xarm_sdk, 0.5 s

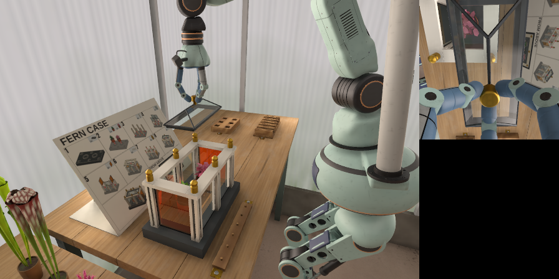R 425 244 318, 1 0 -100, 86 -50 1, 16, tips 0 -16 146, 15 8 146, -13 8 146. Base. Camera 99 879 504, 37 -83 -42, -92 -40 -2
arm.set_servo_cartesian([425.0, 244.1, 317.7, 179.5, -0.1, 59.9])
arm.set_gripper_position(95)
arm.move_thumb(0.0, -15.8, 145.6)
arm.move_index(14.9, 7.9, 145.7)
arm.move_middle(-13.3, 7.5, 145.7)
base.move(0.0, 0.0, 0.0)

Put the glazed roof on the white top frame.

arm.set_servo_cartesian([377.1, 354.3, 331.1, 180.0, -0.4, 58.9])
arm.set_gripper_position(7)
arm.move_thumb(0.0, -5.2, 140.2)
arm.move_index(0.6, -0.1, 137.3)
arm.move_middle(0.4, 0.3, 138.4)
base.move(-0.1, 0.0, 0.0)
